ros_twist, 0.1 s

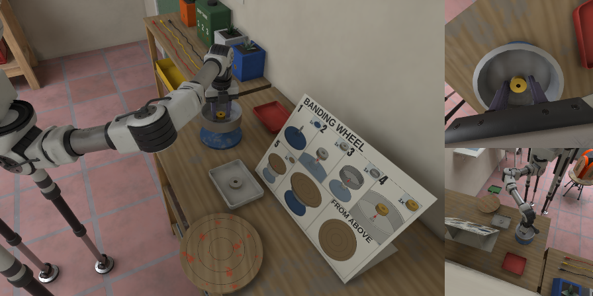R 773 240 100, -1 0 -100, 100 8 -1, 39. Base. Camera 680 -591 766, 8 70 -71, 99 -12 0

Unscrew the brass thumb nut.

twist: {linear: {x: 0.000, y: 0.000, z: 0.000}, angular: {x: 0.03, y: -0.02, z: -0.35}}
gripper: {position: 0.039}
cmd_vel: {linear: {x: 0.000, y: 0.000}, angular: {z: 0.00}}
